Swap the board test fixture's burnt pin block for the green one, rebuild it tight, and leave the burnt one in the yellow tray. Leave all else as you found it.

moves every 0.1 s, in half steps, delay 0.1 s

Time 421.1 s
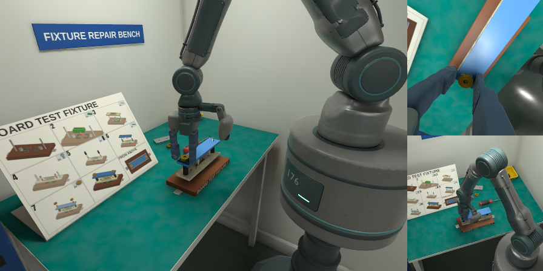C525 R489599407500600500600500495038e532450401

R495498514500382500500
R493498511502382501500
R493496505502396501500
R494496498502420501500
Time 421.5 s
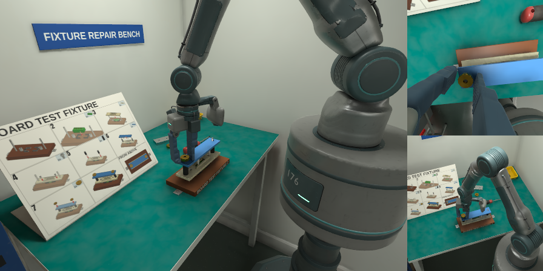C525 R487599410501600500570499572038e532451402

R497498497501452502500
R501498497501480502500
hold
hold
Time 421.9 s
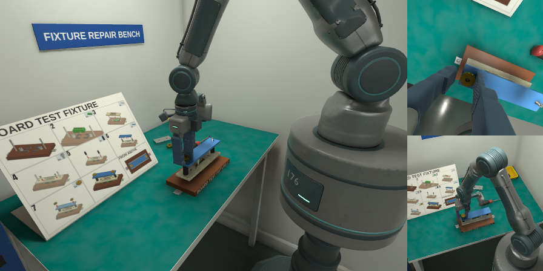C525 R486599410500600501545499589038e532451402

R502496499500500500487
hold
R502498499
hold
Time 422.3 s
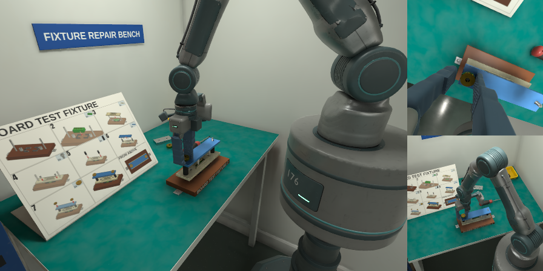C525 R486599410500600500545499589029e532451402

hold
hold
R504498498500506500500
R509498495500526500500
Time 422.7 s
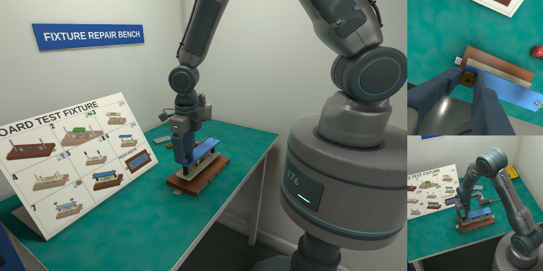C525 R486599410500600501547499588028e532451402

R511498492500552500500
R513498487498584501500
R512498483498606501500
R509498481499616499500
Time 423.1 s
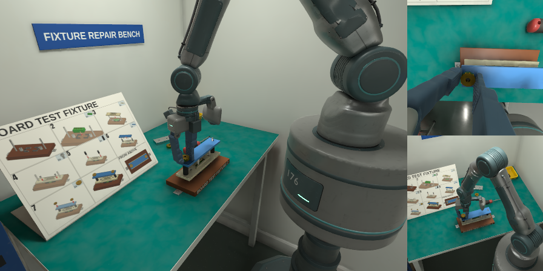C525 R488599408499600501586500551028e532450401

R507498481497618498500
R502498480496618499500
R498498482498618500500
R494498483498620500500
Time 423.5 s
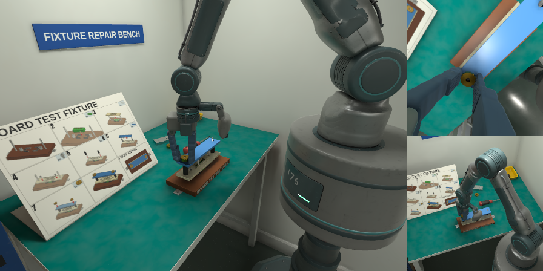C525 R488599405501600501595500468028e532450399

R492498484498620501500
R490498487497618502500
R489498491497618503500
R486498495497618501500
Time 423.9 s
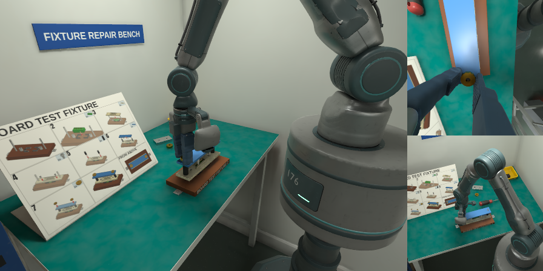C525 R485599403501600500538500407028e531451398

R486498498497618501500
R488498502498618502500
R488496507500618502500
R490496509501618502500
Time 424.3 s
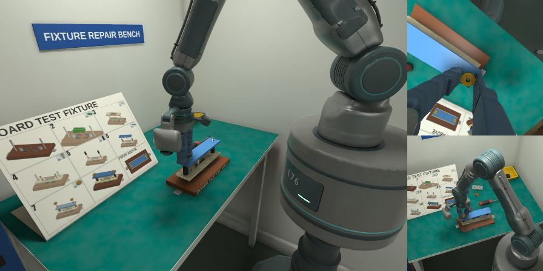C525 R482599403501600499455500411028e530452399

R492496511500618500500
R496496514500618500500
R500496516502618501500
R504496515502618501500
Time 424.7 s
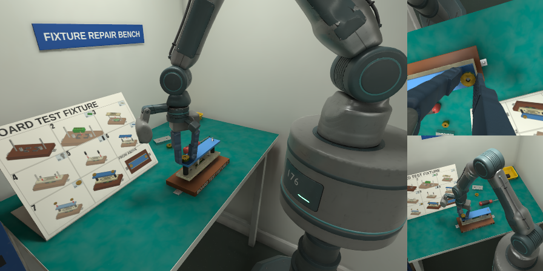C525 R481599406500600499403500477028e529453400

R507496516502618500500
R512496514500618500500
R515496511500618500500
R515496509501618497500
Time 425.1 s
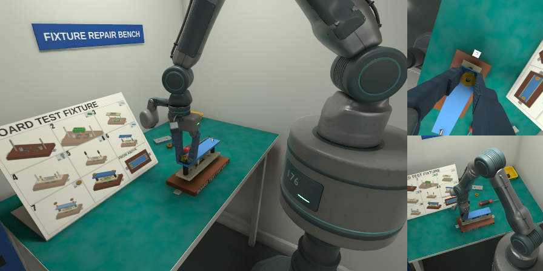C525 R482599409499600499419499559028e530452402

R516496505500612497500
R513496503500592497500
R509496501501566498510
R505496498501534498500
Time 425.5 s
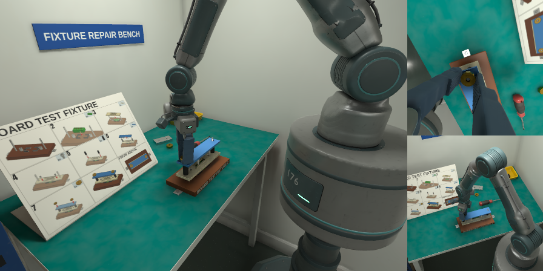C525 R484599410500600500473500596028e531452402

hold
hold
R500498498500494500500
R495498497500472500500
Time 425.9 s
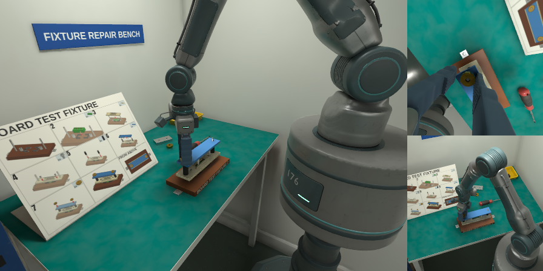C525 R484599410500600501477499597038e531452402

R489498495500446500500
R488498492500416500500
R490496489499394502500
R494496484499382502500
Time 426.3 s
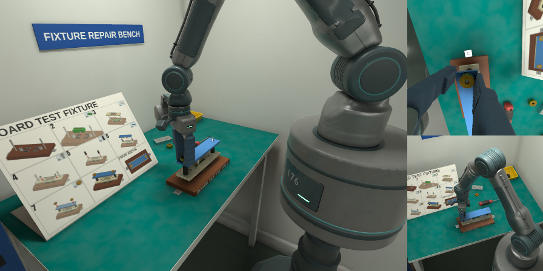C525 R481599409500600500429500571038e530453402

R499496482501382501500
R501498480501382502500
R504498482501382502500
R508498483500382500500
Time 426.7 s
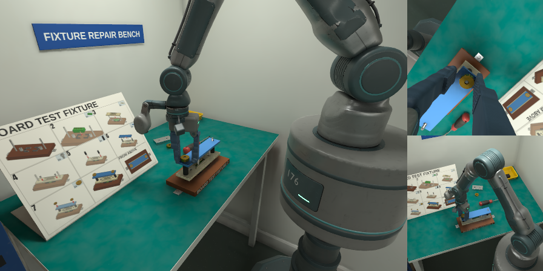C525 R481599405500600500400500492038e529453399

R511496485500382500500
R514496487500382500500
R517498489500382500500
R519498493500382500500
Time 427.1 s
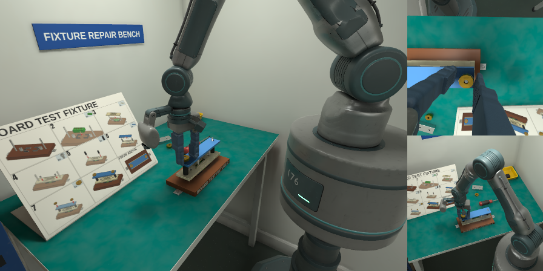C525 R483599402500600500441500420038e530452398

R519498496500382500500
R520498500500382500500
R519498504500380500500
R518496508500380500500
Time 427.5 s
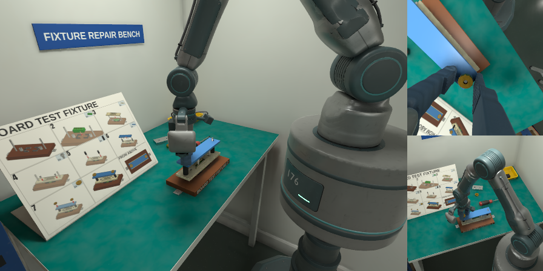C525 R487599402500600499523499403038e531451398

R516496510502382500500
R514498513502382501500
R511498516500382500500
R506498516502382499500
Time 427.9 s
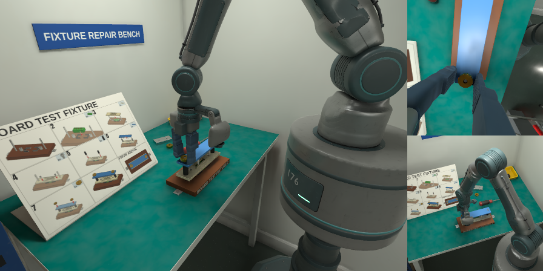C525 R489599405500600499589500454038e532450400

R501498515503382501500
R498498515502382501500
R497498516502382500500
R494498513502382500500
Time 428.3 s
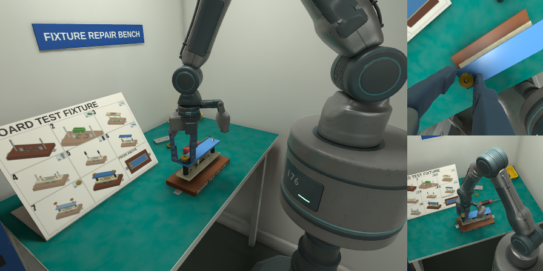C525 R488599409500600500593500537038e532450402

R493498508502388501500
R494496501502408501500
R494496497500434500500
R498496497500466500500
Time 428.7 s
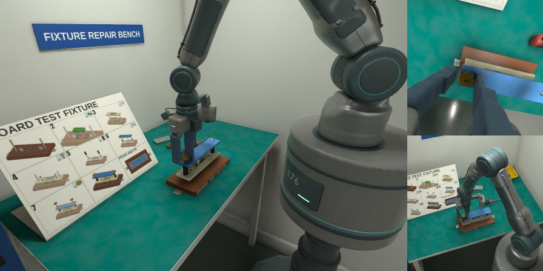C525 R487599410500600500550500587038e532451402

hold
hold
R501498497501500502483
hold
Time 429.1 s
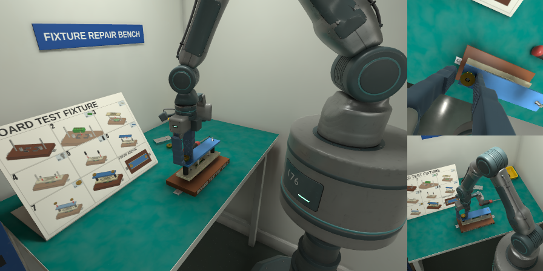C525 R486599410500600501545499589038e532451402

hold
hold
R504498498500506500500
R508498494498526501500
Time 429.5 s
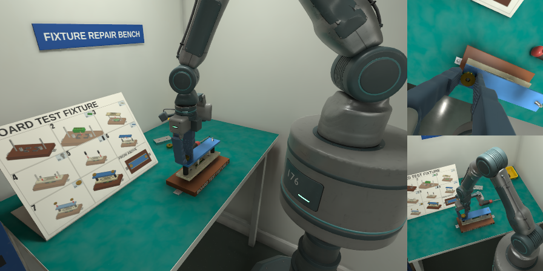C525 R486599410500600501546499589029e532451402

R510498490498554501500
R512498485498584501500
R512498483497606500500
R510498480497616500500
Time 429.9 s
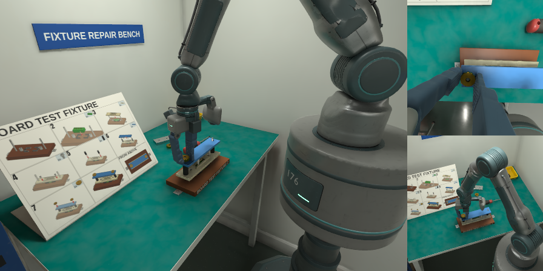C525 R488599408500600502586499551029e532450401

R506496478496620500500
R502496480496620501500
R498496480496618500500
R494496481498618500500
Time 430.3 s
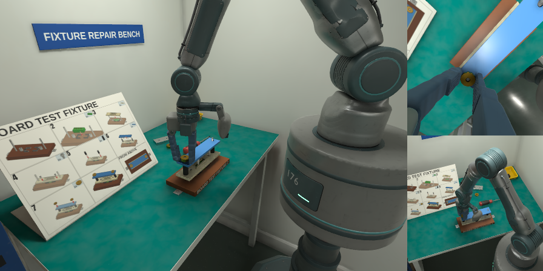C525 R488599405501600501595499468029e532451399

R492496484498618501500
R489496486497618502500
R488496490497620503500
R485496494499620502500
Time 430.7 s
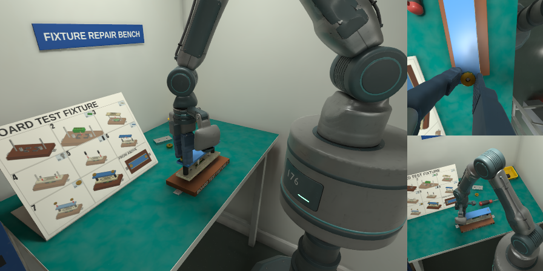C525 R486599403501600500538500407029e531451398

R486496498499620502500
R486496502500618502500
R488496505500618502500
R490496509501618502500
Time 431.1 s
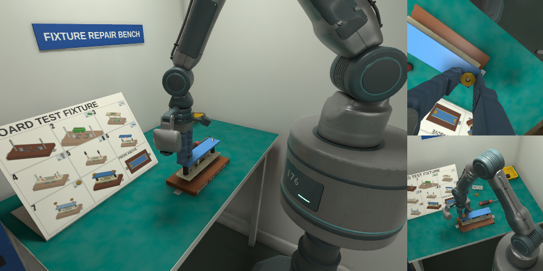C525 R483599403501600500455500411029e530452399

R492496511501620502500
R496496514498618501500
R499496514499618502500
R504496515500620500500
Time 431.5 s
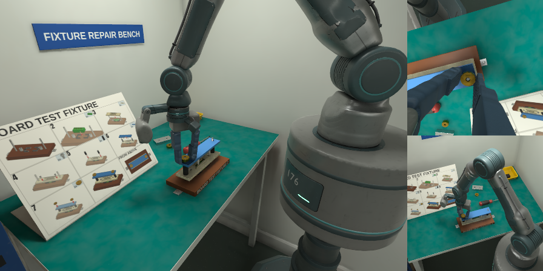C525 R481599406499600499403499476028e530453401

R507496512502612499500
R502498498500500500500
R503498493
hold
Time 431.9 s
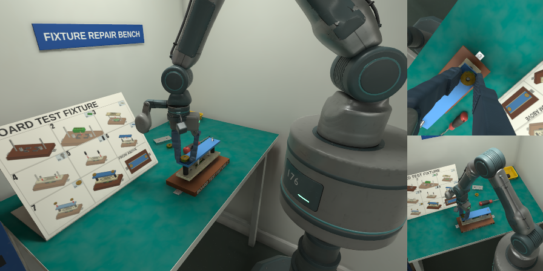C525 R481599407499600499400499497028e530453401

hold
hold
R502498498500500500513
hold
hold
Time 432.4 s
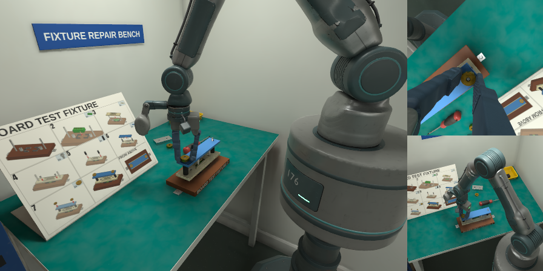C525 R481599407499600499400499497038e530453401

hold
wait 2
R500488500
R498474500
R498458502500496500500
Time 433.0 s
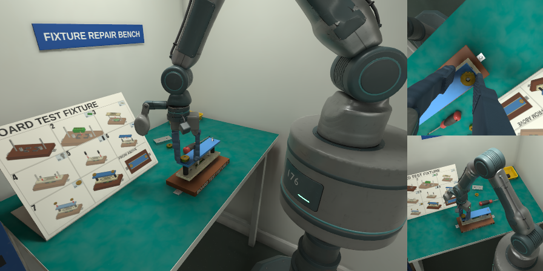C525 R480598407499600499400499497041e531452401

R500450508500490500500
R497458520500478500500
R496476532500464500503
R491494545500446500500
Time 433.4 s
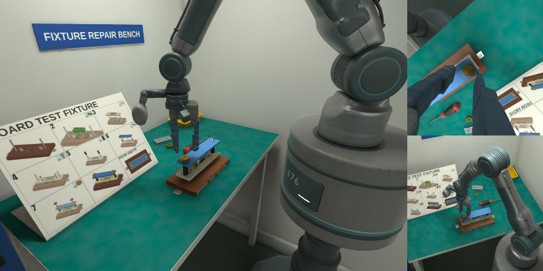C525 R480590410499600499401499486041e535448402

R487504559500432500500
R487508571502420501500
R485508577502410501500
R484508580502406501500
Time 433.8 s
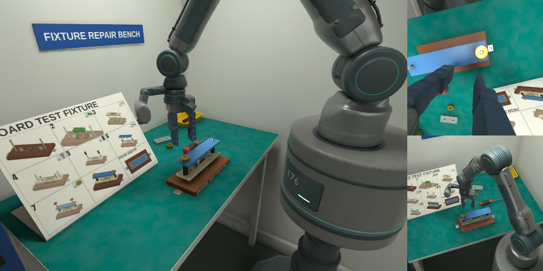C525 R477591423500600498421499439044e533452410

R485508581500406500500
R485510582498406501500
R484508581498406501500
R484508581498406501500
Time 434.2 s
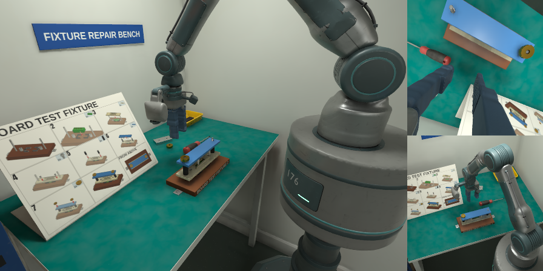C525 R473593440501600497478497403044e530457420

R485508579498406500500
R486510580496406500500
R486508579496406499500
R487508572496414499500
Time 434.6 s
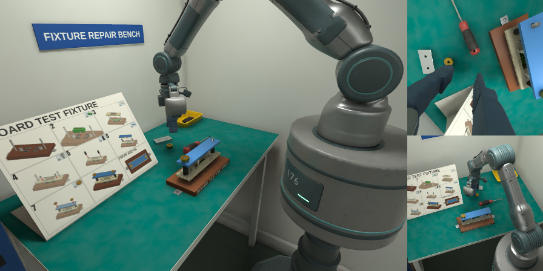C525 R469596457504600495544493410044e527466430

R488506563497426501500
R491504545499446502500
R496500531500464500500
R500498513500482500500
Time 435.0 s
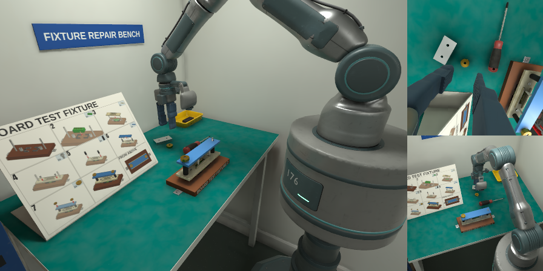C525 R467597469507600494581491441044e525472435

hold
hold
hold
hold
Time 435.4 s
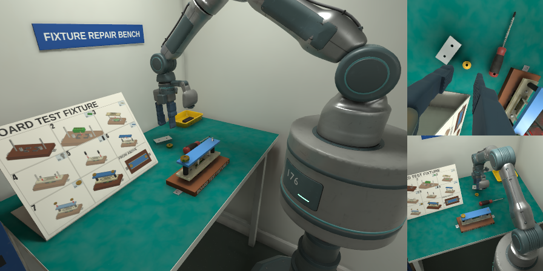C525 R467598470507600495583491445044e525472436

hold
R502516499
R503536501
R503560501
R503570501503500501500
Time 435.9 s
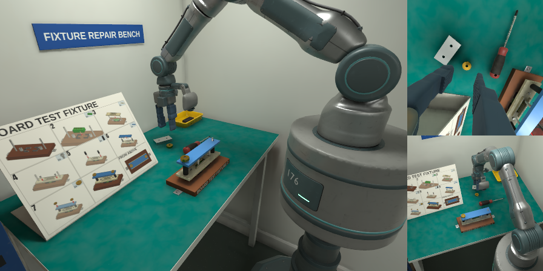C525 R467603470507600495583491445044e523477437

R502570499
R502560499
R502548499
R502536499
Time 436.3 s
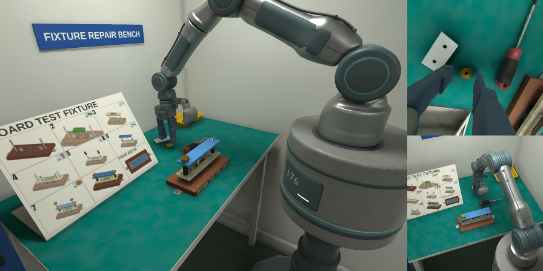C525 R466617470508600496583491445044e519485439

R500522500
R500514500
hold
R502500499
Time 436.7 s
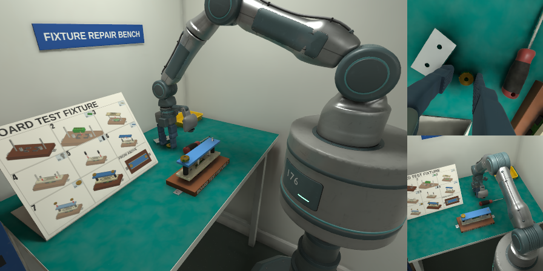C525 R466622471507600496583491445044e517488440

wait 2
R502498499
R502502499
R502506499
R502508499
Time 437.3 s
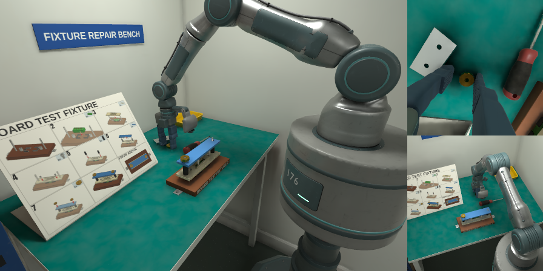C525 R466623471507600496583491445044e517489440

R502496499
hold
hold
hold
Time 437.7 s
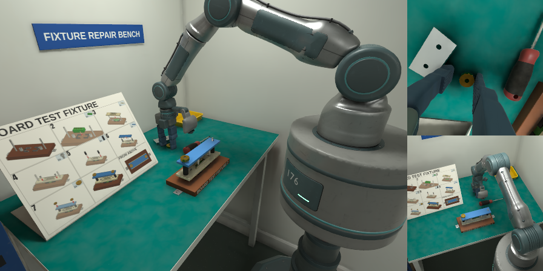C525 R466623471507600496583492445044e517489440

hold
hold
R503498498500500500481
hold
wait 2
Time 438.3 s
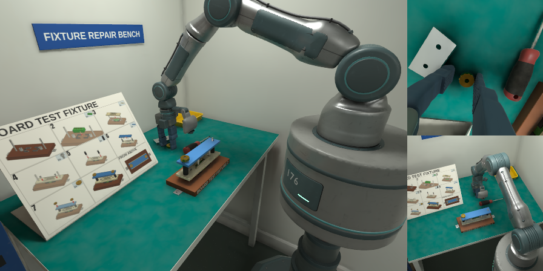C525 R466623471507600496583492445028e517489440

hold
hold
R502476499
R504452499
R509430496500494500500
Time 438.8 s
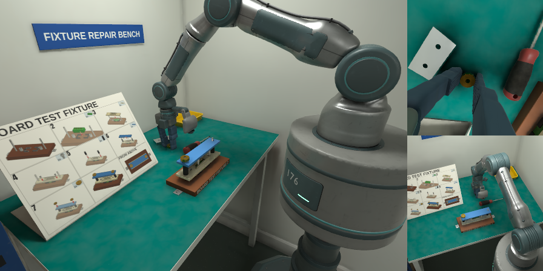C525 R466621471507600496583492445028e518486439

R519424490500486500500
R531432482500476500500
R543446474500466500500
R563454464499452498500
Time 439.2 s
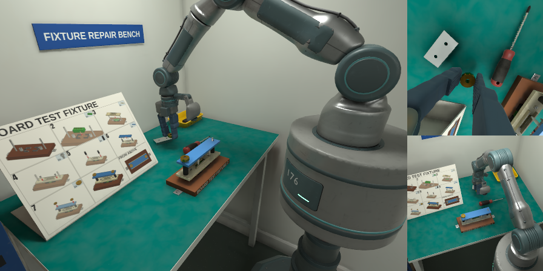C525 R471607468507600497590492456028e524473435

R577456457499438498500
R591456450499428498500
R597456445500424498500
R600456443500422498500
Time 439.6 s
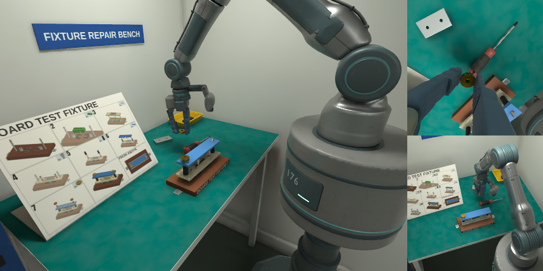C525 R486599459508600500600492501028e534457428

R598456445500424498500
R587462452500432498500
R572470461501442498500
R553492471500458500500
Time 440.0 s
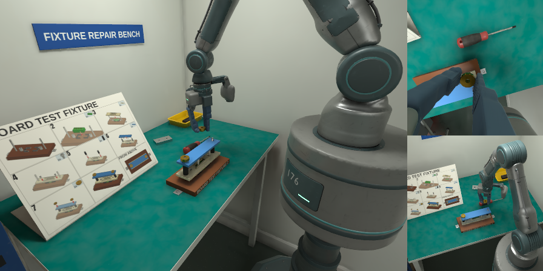C525 R505591448507600505586491551028e546445420

R536512478500472500500
R520526487498486499500
R508526496
R503516500500500500500
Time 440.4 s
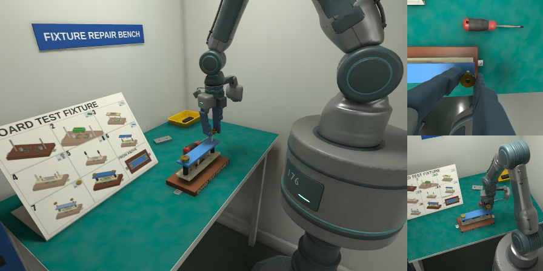C525 R511594445507600505575491565028e545445421

R503504500
hold
hold
hold
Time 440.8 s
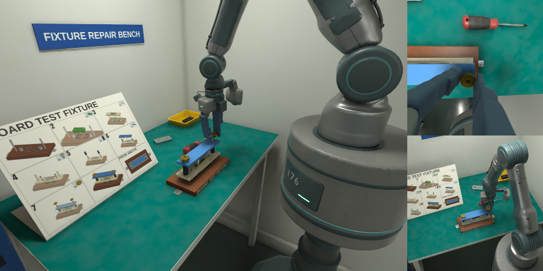C525 R511595445507600505575491565028e544446421

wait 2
R501498498
R498498499
R497498500
R500502500
R501506498
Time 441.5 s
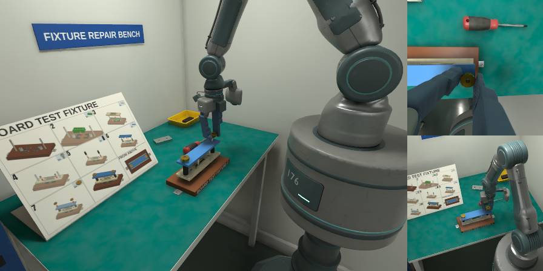C525 R511596445507600505575491565028e544446421

R501506498
R501504498
R503506500
R503506500
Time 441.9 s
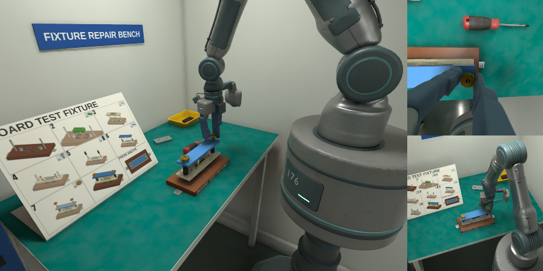C525 R511597445507600505575491565028e543448422

R503506500
R501498498
hold
hold
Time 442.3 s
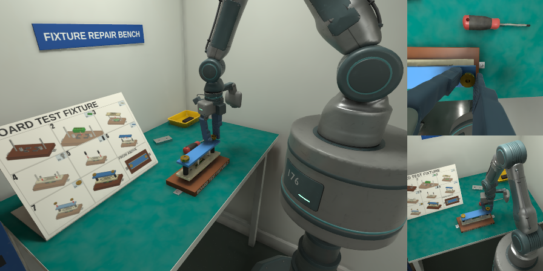C525 R511598445507600505575492565028e542448422

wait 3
R504498498
R505498497501504498500
R507498492501522498500
R509498486501546498500
